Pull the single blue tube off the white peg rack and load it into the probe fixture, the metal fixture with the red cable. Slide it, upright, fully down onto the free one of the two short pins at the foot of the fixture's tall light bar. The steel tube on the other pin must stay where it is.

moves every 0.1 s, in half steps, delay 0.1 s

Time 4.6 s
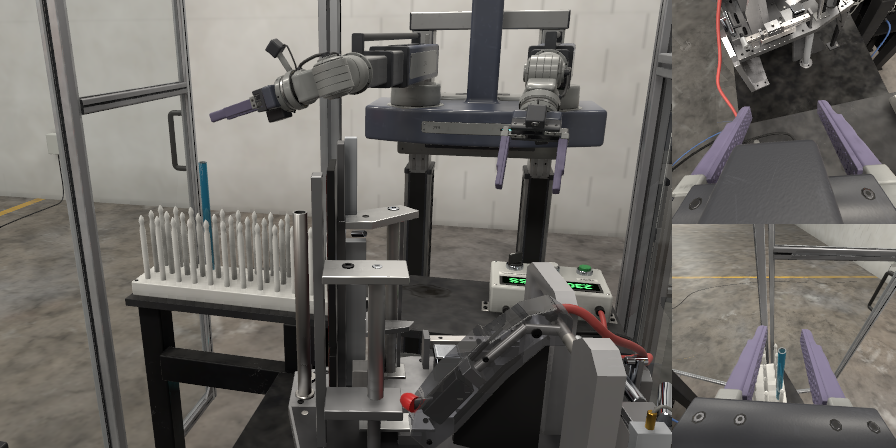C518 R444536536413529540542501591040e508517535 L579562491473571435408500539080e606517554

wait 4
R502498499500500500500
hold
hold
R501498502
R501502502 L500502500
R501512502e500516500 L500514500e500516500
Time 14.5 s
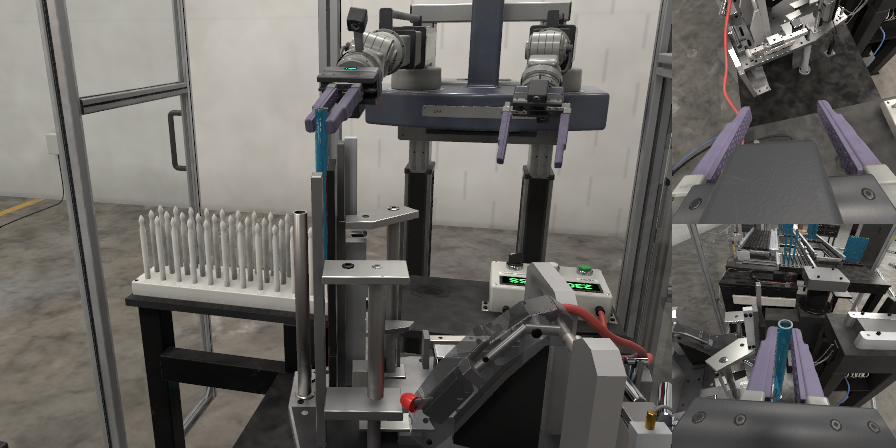C518 R495527428469530410405500532015e520507509 L579552491473571435408500538080e606507555

hold
hold
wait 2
R498498501
hold
hold
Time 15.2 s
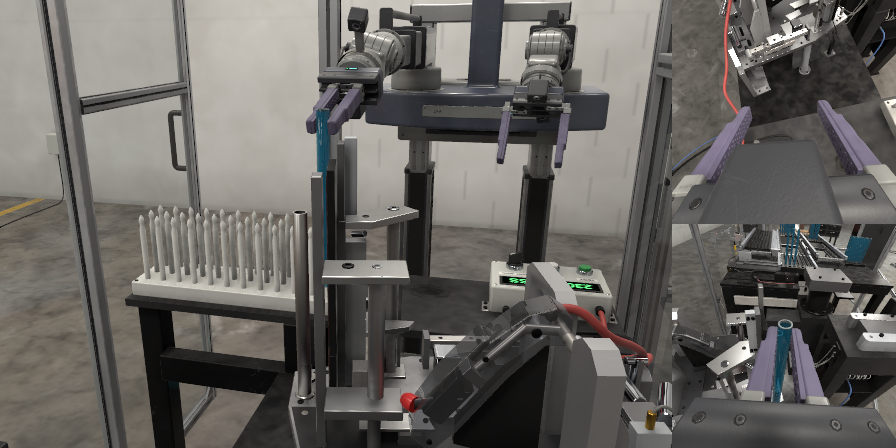C518 R495527428469530410405500532015e520507509 L579552491473571435408500538080e606507555

hold
R488496475
R478496448
R471498433
R476498442
R482498457
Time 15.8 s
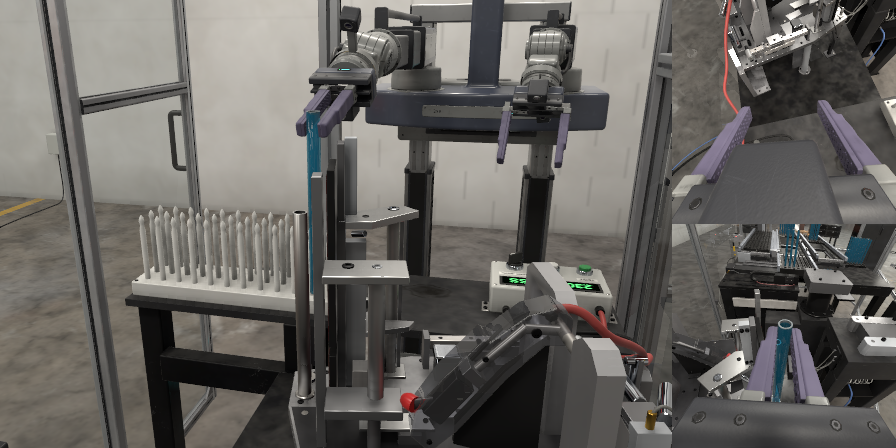C518 R491527419469530410405500532015e516507498 L579552491473571435408500538080e606507555

R489496472
R494496485
hold
hold
hold
